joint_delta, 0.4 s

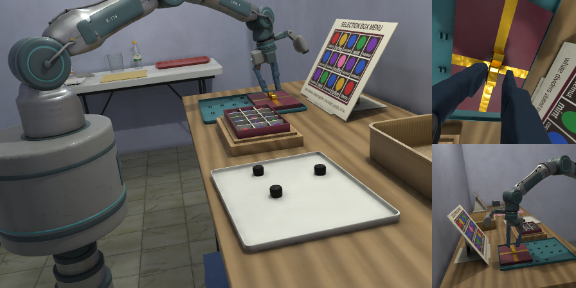R joints -10 63 51 -6 57 123, 799 118 59, 16 -6 -99, 92 -34 17, 28. Torso joints 157. Base. Camera -7 -1086 376, 39 86 -33, 89 -44 -11

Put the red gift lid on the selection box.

R497503510499487505500 B500500500
